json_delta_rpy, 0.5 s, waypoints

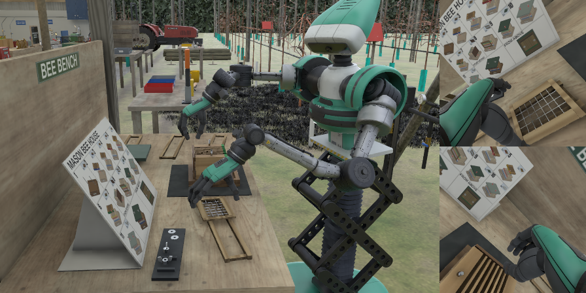R 598 -34 164, 2 -8 -100, 99 -12 3, 21, tips 15 29 125, 21 65 126, 4 65 125, -12 65 121, -28 67 109. L 612 273 57, 1 -1 -100, -100 7 -1, 96, tips 15 18 120, 21 -111 121, 4 -113 122, -13 -113 119, -28 -110 98. Base. Camera 912 1262 547, -29 -91 -30, -95 30 0

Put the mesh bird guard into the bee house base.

{"right": {"position": {"x": -0.2, "y": 0.0, "z": -0.1}, "thumb": {"thumb_x": -0.1, "thumb_y": 0.3, "thumb_z": 0.0}, "index": {"index_x": 0.0, "index_y": -0.2, "index_z": 0.0}, "middle": {"middle_x": 0.0, "middle_y": 0.3, "middle_z": -0.9}, "ring": {"ring_x": 0.0, "ring_y": 0.1, "ring_z": 0.0}, "little": {"little_x": 0.1, "little_y": 0.1, "little_z": 0.0}}, "left": {"position": {"x": -9.1, "y": -3.0, "z": -47.5}, "rotation": {"roll": 0.3, "pitch": 0.7, "yaw": 0.0}, "thumb": {"thumb_x": 0.1, "thumb_y": 0.0, "thumb_z": 0.0}, "index": {"index_x": -0.1, "index_y": 0.1, "index_z": -0.3}, "middle": {"middle_x": 0.0, "middle_y": -0.1, "middle_z": 0.0}, "ring": {"ring_x": 0.1, "ring_y": -0.1, "ring_z": 0.0}, "little": {"little_x": 0.1, "little_y": -0.2, "little_z": 0.1}}, "base": {"forward": 0.0, "left": 0.1, "turn_left": 0.0}}
